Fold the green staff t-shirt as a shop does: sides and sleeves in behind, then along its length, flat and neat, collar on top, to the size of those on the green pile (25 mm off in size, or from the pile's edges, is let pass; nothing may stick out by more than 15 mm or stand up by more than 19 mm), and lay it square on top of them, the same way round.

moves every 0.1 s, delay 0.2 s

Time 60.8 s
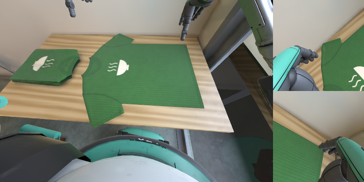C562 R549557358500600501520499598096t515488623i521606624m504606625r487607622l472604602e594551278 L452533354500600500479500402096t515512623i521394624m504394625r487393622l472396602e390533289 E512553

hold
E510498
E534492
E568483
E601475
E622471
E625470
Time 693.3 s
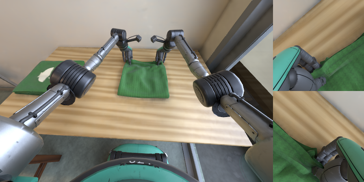C555 R538607388491596475492524597001t516540623i521556625m505556625r487551622l472552609e561559293 L489607390506596474483476404001t516464623i522448626m503447625r487452622l472451609e451554300 E503546

Li497526487m504513493
Lt505459477m503514493
hold
hold
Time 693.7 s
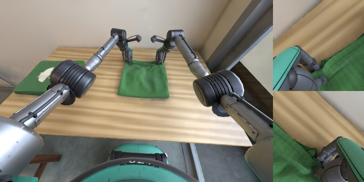C555 R538607388491596475492524597001t516540623i520556625m505556625r487551622l472552609e561558294 L489607390506596475483476404001t517464624i521448626m508448625r487453622l472451609e452554300 E503546

hold
Lt505458477
hold
Lm501514493
Li497527486
Lm500515492
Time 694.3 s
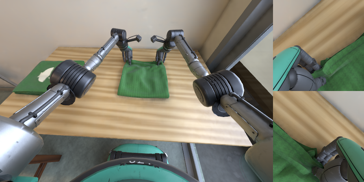C555 R538607388491596475492524597001t516540623i520556625m505556625r487551622l472552609e561558294 L489607390507596474483476404001t516463624i521448626m504448626r487453622l472451609e452554300 E503546

hold
Lt504458476
hold
hold
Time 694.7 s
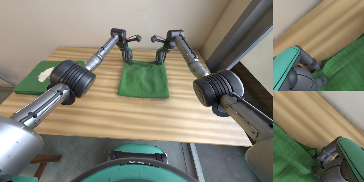C555 R538607388491596475492524597001t516540623i520556625m505556625r487551622l472552609e561558294 L489607390506596474483476404001t517464624i522448626m506448626r487453622l472451609e452554300 E503546

R501498499501500500500 L499499499502500500500
R501494498503500500500 L499495499504500499500
R501490498505500500500 L499490498505499499500
R500486497506500500500 L500486496505499499500
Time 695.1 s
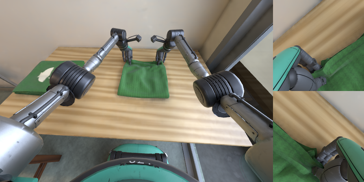C555 R538606387491597477492522597001t516540623i520556625m505556625r487551622l472552609e562560292 L489607390507597477483478404001t517464624i522448626m505448626r487453622l472451609e449557299 E503546

R500483495507500500500 L500483495506500499500
R499482494507500501500 L499482495506500499500
R500480494506500501500 L499480495506500499500
R500480494506500501500e515506494 L500479494506500499500
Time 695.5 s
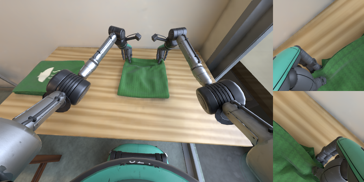C555 R538600386491599486492513599001t516540623i520556625m505556625r487551622l472552609e567566289 L489600389508599485484487402001t517464624i522448626m505448626r487453622l472451609e443563297 E503546

R500479493506500500500e516504494 L500479492506500499500
R499480492505500501500 L500479491506501499500
R499479491505500501500 L499479491505500499500
R500480491505500501500 L499480491504500499500
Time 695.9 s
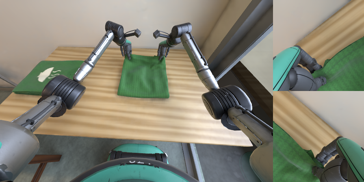C555 R538592384490599495492504600001t516540622i520556625m505556625r487551622l472552609e572569286 L489592386510599494483496401001t517463624i522448626m505448626r487453622l472451609e438566295 E503546

R500481492504500500500 L500481492504500499500
R500483492503500500500 L500482492503500500500
R500485493502500500500 L499485493503500500500e491499499
R500488494 L499488494
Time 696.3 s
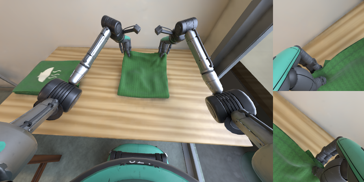C555 R538584381489599501492498600001t516540622i520556625m505556625r487551622l472552609e575571284 L488584383511599500484502401001t517463624i522448626m505448626r487453622l472451609e434568293 E503546

R500493496501500500500l500499500 L500493496
hold
hold
L500499500
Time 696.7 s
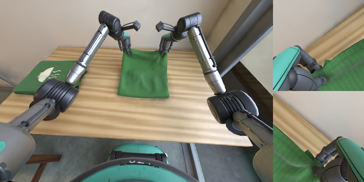C555 R538581379490599503492496600001t516540622i520556625m505556625r487551622l472552609e576571283 L488581381511599501484503401001t517463624i522448626m505448626r487453622l472451609e432567293 E503546

R500499500
hold
hold
R499499500 L500499500
hold
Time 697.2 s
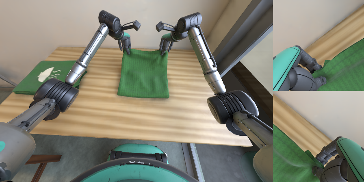C555 R538581379489599503492496600001t516540622i520556625m505556625r487551622l472551609e576571283 L488581381511599501484503401001t517463624i522448626m505448626r487453622l472451609e432567293 E503546

hold
L500499499
hold
R500497498 L500497498
R500492496499500500500 L499492496
R500486493498500500500 L499486493499500500500
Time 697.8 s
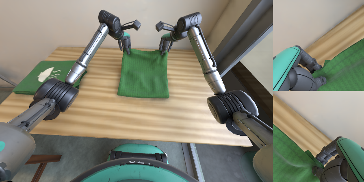C555 R537580379489599503492496600001t516540622i520556625m505556625r487551622l472551609e576571284 L488580381511599501484503401001t517463624i522448626m505448626r487453622l472451609e432567293 E503546

R500482490498500500500 L499482490498500500500
R500480488498500500500 L500480488497500500500
R500479486497500500500 L500479486497500500500
R499477485497500500500 L500478484497500501500
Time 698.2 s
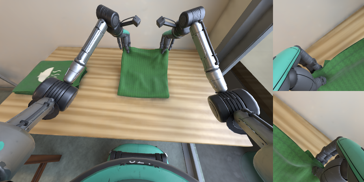C555 R538575376489599501492499600001t516540622i520556625m505556625r487551622l472551609e577569284 L488575378511599500484502401001t517463624i522448626m505448626r487453622l472451609e432565294 E503546

R499477484497500500500r500499500 L499477483497500501500
R499477482497500500500 L500477482497500500500
R499478481497500499500 L500478481497500500500
R499479481497500499500 L499479481497500501500
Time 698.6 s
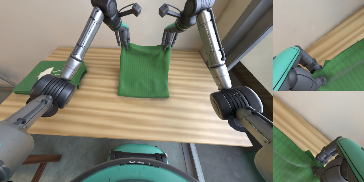C555 R537566369489599497492502600001t516540622i520556625m505556625r487550622l472551609e577567286 L488566371510599496484497401001t517463624i522448626m505448626r487453622l472451609e431563295 E503546

R499480481497500500500 L499480481497500501500
R499482481497499500500 L499482481
R499484481 L500484482498501500500
R499486483498500500500 L499486484498500500500
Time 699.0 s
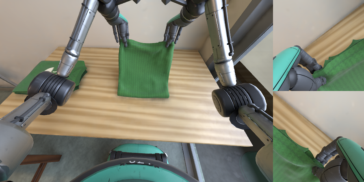C555 R537558361490599493493506600001t516540622i520556625m505556625r487550622l472551609e578564287 L487558363509599492484494401001t516463624i522448626m505448626r487453622l472451609e431561296 E503546

R499489486498500500500e506494501 L500489485498500500500e495493502
R499492490e507494501 L500492489e493493502
hold
hold
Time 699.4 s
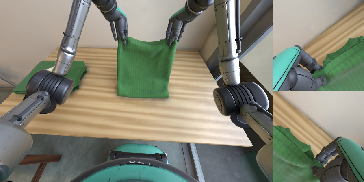C555 R537553355490599491492508599001t516540622i520556625m505556625r487550622l472551609e580563287 L487553357509599490484492402001t516463624i522448626m505448626r487453622l472451609e429559297 E503546

hold
Rt505536479
hold
hold
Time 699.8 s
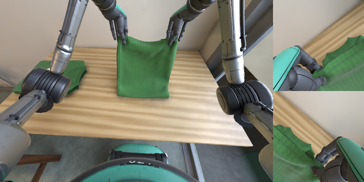C555 R537552354490599491492509599001t516540623i520556625m505556625r487550622l472551609e580562287 L487552356509599490484491402001t516463624i522448626m505448626r487453622l472451609e429559297 E503546

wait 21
R500500500 L500500500
Re500498497 Le500498498
Re501496495 Le499496496
R500500499e501494493 L500500499e498494494
Re501494492 Le498494493
Re501492491 Le498492492
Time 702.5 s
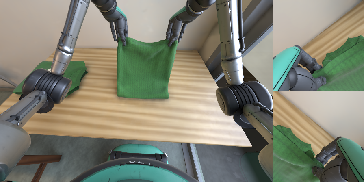C555 R537554355490599491492509599001t516540623i520556625m505556625r487550622l472551609e580563286 L487554357510599490484492402001t516463624i522448626m505448626r487453622l472451609e429560296 E503546

Re501491490 Le497490491
R500501500e501489489 L499501500e497489490
Re502488488 Le497488489
Re502487487 Le497487489
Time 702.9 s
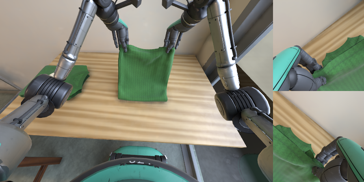C553 R537561358490599490492509599001t516540623i520556625m505556625r487550622l472551609e581566285 L487561360509599490483491402001t516463624i522448626m505448626r487453622l472451609e428562295 E503546

Re501486487 Le497486489
Re501486487 Le498486488
Re501485487 Le498485488
R500501499e501485487 Le498484489
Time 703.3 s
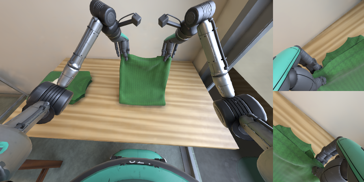C551 R537571362490599490492509599001t516540623i520556625m505556625r487550622l472551609e582570284 L487571364509599490483491402001t516463624i522448626m505448626r487453622l472451609e427567294 E503546

Re501485488 Le498484489
Re500485489 Le498485490
Re500485490 Le499485490
R500500499e500484490 Le499484491
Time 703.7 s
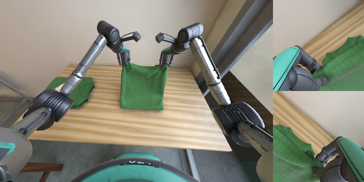C549 R537581365490599490492509599001t516540623i520556625m505556625r487550622l472551609e582574282 L488581367510599490483491402001t516463624i522448626m505448626r487453622l472451609e426570293 E503546

Re500484490 Le499484491
Re500484490 Le499484491
Re499484491 L499500499e500484491
R500499500e499483491 Le500484492
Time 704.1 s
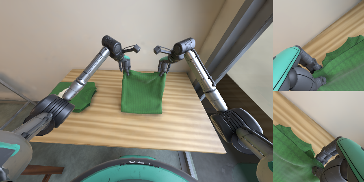C548 R537591367490599490492509599001t516540623i520556625m505556625r487550622l472551609e582577281 L488591370510599490483491402001t516463624i522448626m505448626r487453622l472451609e426574292 E503546

Re499485493 Le500485493
Re500488494 L500500499500500501500e500488495
Re500491496 Le500491497
Re500493497 Le500493497
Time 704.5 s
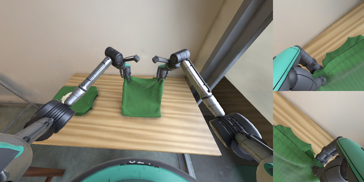C547 R537600369490599490492509599001t516540623i520556625m505556625r487550622l472551609e582580280 L488600372510599490483491402001t516463624i522448626m505448626r487453622l472451609e426577291 E503546

hold
R500498499e499496498 L500498500e500496499
Re500498499
R500497500
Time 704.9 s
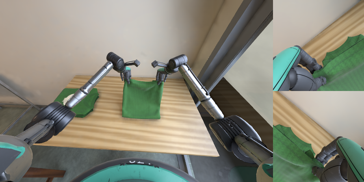C546 R537603370490599490492509599001t516540623i520556625m505556625r487550622l472551609e582582279 L488603372509599490483491402001t516463624i522448626m505448626r487453622l472451609e426578291 E503546

hold
hold
hold
hold
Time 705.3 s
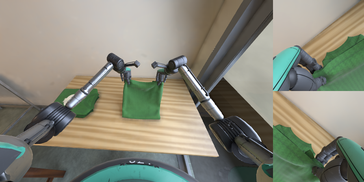C546 R537604370490599491492509599001t516540623i520556625m505556625r487550622l472551609e582582279 L488604372509599490483491402001t516463624i522448626m505448626r487453622l472451609e426578291 E503546

hold
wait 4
R500497496501500500500 L500497496501500499500
R500494492502500500500 L499494492502500499500
R500491488502500500500 L499491488503501499500
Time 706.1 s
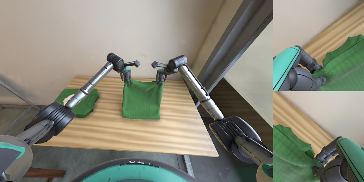C546 R537603369490599491492508599001t516540623i520556625m505556625r487550622l472551609e582582279 L488603372509599490483492402001t516463624i522448626m505448626r487453622l472451609e426579290 E503546

R499489486503500501500 L500490486503501500500
R499489485503499501500 L500490485503500500500
R499490484503499501500 L500489484503500499500
R499489482503499500500 L499489482503501499500
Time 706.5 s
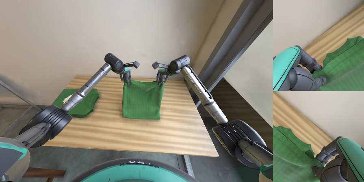C546 R537600365489599495492504600001t516540623i520556625m505556625r487550622l472551609e585584275 L488600367510599494483496402001t516463624i522448626m505448626r487453622l472451609e422580288 E503546

R499488480503500500500 L499488480503501499500
R499488479503500500500 L499488479503501499500
R499488478503500501500 L499488479503500499500
R499489477 L499489478502500500500
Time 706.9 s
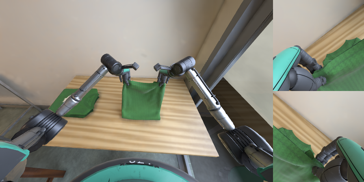C546 R537595357489599500491499600001t516540623i520556625m505556625r487550622l472551609e589586270 L487595359512599499482501402000t516463624i522448626m505448627r487453622l472451609e418582284 E503546

R499489477501499500500 L499489477501500500500
R499489476501499500500 L500489475501500500500
R499490475501500500500m500487494 L499490474501500500500
R498490474 L499490474
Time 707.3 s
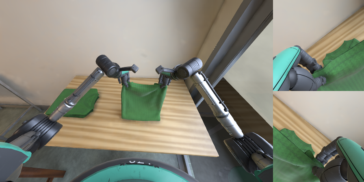C546 R536591347489599503490496599001t516540622i520556625m505556625r487550622l472551609e592587265 L487591350512599502482504402000t516463624i522447626m505447627r487453622l472451609e414583280 E503546

R499490474500500500500 L499490475
R499492476i499476489 L499492477500500500500
R499495479500500500500 L499496479
R499500483t505536479 L500500482
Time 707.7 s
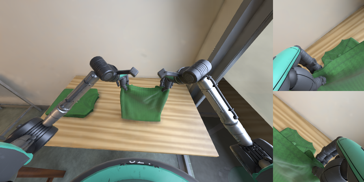C546 R536587337488599504491495599001t516540623i520556625m504556625r487550622l472551609e595588261 L486587340512599503482505402000t516463624i522447626m505447627r487453622l472451609e412584277 E503546

R499504486 L499504485
R499510488t504537479r500499500 L499510488
R499513489i497476488 L500513490
R500515491l500499500 L500515491
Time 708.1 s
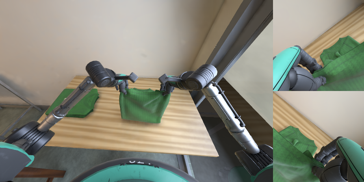C546 R536589331488599504491495599000t517541623i522556626m504556625r487550622l472551609e597589256 L486589333512599503482505402000t516463624i522447626m505447627r487453622l472451609e409585274 E503546

R500513493i497475488 L500513493
R500508497 L500508496
R500503499m501486493
hold
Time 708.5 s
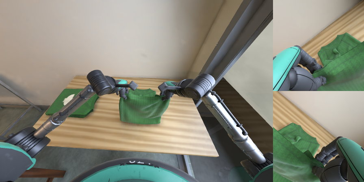C546 R535594328489599504491495599000t516541623i521556626m504556625r487549622l472551609e598590252 L486594330512599503482505402000t516463624i522447626m505447627r487453622l472451609e408587270 E503546

Rt505537478
Rr500499500
Ri498474488
hold
Rm503487494l500499500
Rm503487494
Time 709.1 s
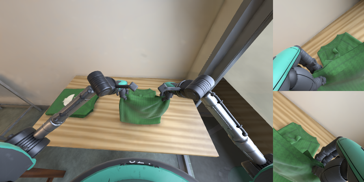C546 R535594328489599504491495599000t516541623i521557626m502555625r487548622l472550609e598590251 L486594330512599503482505402000t516463624i522447626m505447627r487453622l472451609e408587270 E503546

Ri499473487
Rt504537478
hold
hold
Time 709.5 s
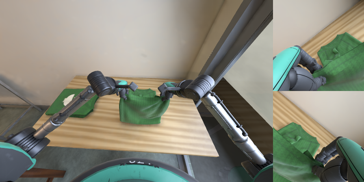C546 R535594328489599504491495599000t517542623i521557626m505555626r487548622l472550609e598590251 L486594330512599503482505402000t516463624i522447626m505447627r487453622l472451609e408587270 E503546

hold
hold
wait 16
R500500505 L500500505
R501500511501500500500 L500500511501500500500
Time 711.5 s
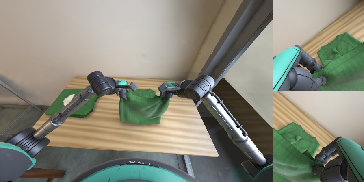C546 R535594328489599504491495599000t517542623i521557626m505556626r487548622l472550609e598590251 L486594330512599503482505402000t516463624i522447626m505447627r487453622l472451609e408587270 E503546

R501501517 L501501517
R501501519 L501502519501500500500
R501502521 L501502521e503496508
R501503522501500501500 L501502522
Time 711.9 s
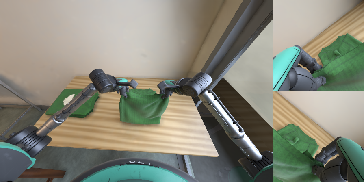C546 R536595334489599504491494599000t517542623i521557626m505556626r487548622l472550609e597590255 L487595336512599504482506402000t516463624i522447626m505447627r487453622l472451609e409586272 E503546

R501504523 L501504523501500500500
R501505524501500500500 L501505524
R501505526 L500506526
R502507527 L500506527
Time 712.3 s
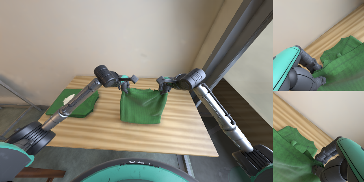C546 R536597344488599505491494599000t517542623i521557626m505556626r487548622l472550609e594589259 L487597346512599504482507402000t516463624i522447626m505447627r487453622l472451609e411585276 E503546

R501509527 L501509527
R501512526500500500500 L501511527
R502513526 L501513526500500500500
R502515526500500500500 L501514525499500500500
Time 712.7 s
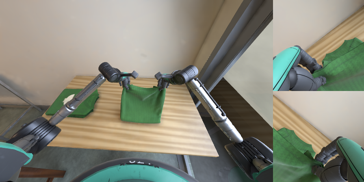C546 R537600355488599505491494599000t517542623i521557626m505556626r487548622l472550609e591589265 L487600357512599504482506402000t516463624i522447626m505447627r487453622l472451609e415585279 E503546

R501516524499500500500 L501516524
R501516523 L501516523
R501516521499500500500 L501516522499500500500
R501515520499500500500 L501516520
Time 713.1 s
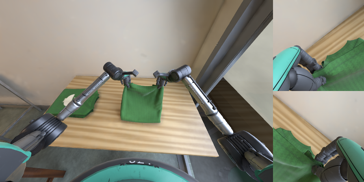C546 R537607365488599503491496599000t517542623i521557626m505556626r487548622l472550609e587588269 L488607367512599503482505402000t516463624i522447626m505447627r487453622l472451609e420584283 E503546

R501516518499500500500 L501516518499500500500
R501515517499500500500 L500515517499500500500
R501515515499500500500 L500515515498500500500
R500513513498500500500 L500513513
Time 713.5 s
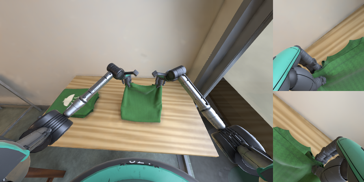C546 R538614373488599501490498600000t517542623i521557626m505556626r487548622l472550609e583587274 L488613375512599500481503402000t516463624i522447626m505447627r487453622l472451609e424583286 E503546

R500513510 L501512510499499500500
R500510508499500500500 L500510508499499501500
R501506505 L500506505
hold
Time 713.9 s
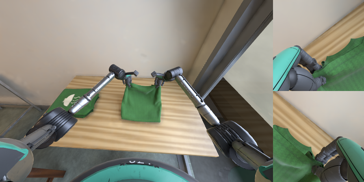C546 R538619377488599499490500600000t517542623i521557626m505556626r487548622l472550609e580586277 L489619379512599498482500402000t516463624i522447626m505447627r487453622l472451609e428582288 E503546

hold
hold
hold
hold
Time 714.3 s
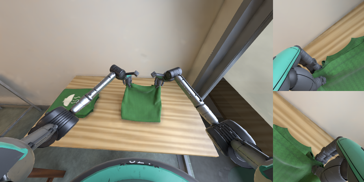C546 R538619378488599499490500600000t517542623i521557626m505556626r487548622l472550609e579585277 L489619380511599498482500402000t516463624i522447626m505447627r487453622l472451609e428582288 E503546

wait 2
R500499500 L500499500
Re502503502 Le497502503
Re502506503 Le497505503
Re502509503 L500500500e498509503
Re502509504 Le499510504
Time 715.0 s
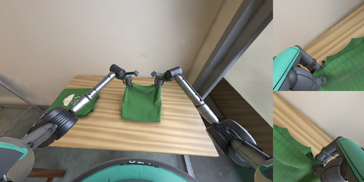C546 R538618378488599499490500600000t517542623i521557626m505556626r487548622l472550609e580585277 L488618380511599498482500402000t516463624i522447626m505447627r487453622l472451609e428581289 E503546

R500498500e502511505 Le498511504
R500498500e502513505 L500498500e498513505
Re502515506 Le498515506
Re503516507 Le498516506
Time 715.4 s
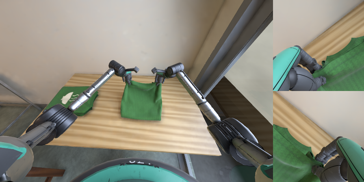C547 R538612377488599499490500600000t517542623i521557626m505556626r487548622l472550609e581584277 L488612379511599498482500402000t516463624i522447626m505447627r487453622l472451609e427580289 E503546

R500498500e503517508 Le498517507
Re502517508 L500497500e498517508
Re502518509 Le498517508
Re502517509 Le499517509
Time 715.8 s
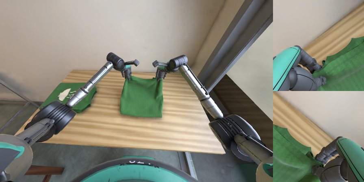C548 R538603374488599499491500600000t517542623i521557626m505556626r487548622l472550609e582582278 L488603377511599498482500402000t516463624i522447626m505447627r487453622l472451609e426578290 E503546

Re501517510 Le499517509
Re501517510 Le500517509
Re501517511 L501499500e500517510
Re501517511 Le500517510
